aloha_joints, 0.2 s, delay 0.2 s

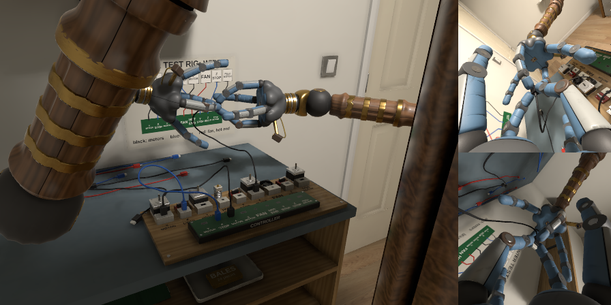R joints 77 42 -108 108 126 -33 -87, 625 -17 236, 34 94 0, 0 0 100, 8, tips 0 -14 178, 116 0 177, 1 14 178, -116 0 176. L joints 55 34 -73 98 102 -74 21, 627 9 238, -6 -96 -26, -100 6 0, 10, tips 0 15 178, 116 0 177, 1 -15 176, -116 0 177. Torso joints 484. Base. Camera -177 386 451, 82 -44 -37, -47 -88 1
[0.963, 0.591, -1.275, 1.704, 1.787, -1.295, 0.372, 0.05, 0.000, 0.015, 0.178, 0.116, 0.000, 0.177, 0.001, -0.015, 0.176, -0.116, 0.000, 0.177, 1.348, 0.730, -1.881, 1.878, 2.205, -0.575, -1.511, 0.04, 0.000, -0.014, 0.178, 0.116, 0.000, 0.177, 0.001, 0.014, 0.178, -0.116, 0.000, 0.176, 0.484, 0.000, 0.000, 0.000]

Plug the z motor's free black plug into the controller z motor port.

[0.924, 0.483, -1.192, 1.549, 1.989, -1.348, 0.155, 0.04, 0.000, 0.013, 0.176, 0.116, 0.000, 0.177, 0.001, -0.015, 0.175, -0.116, 0.000, 0.176, 1.349, 0.728, -1.881, 1.878, 2.206, -0.576, -1.513, 0.00, 0.000, 0.008, 0.163, 0.116, 0.000, 0.177, 0.000, -0.019, 0.154, -0.117, 0.000, 0.176, 0.484, 0.000, 0.000, 0.000]
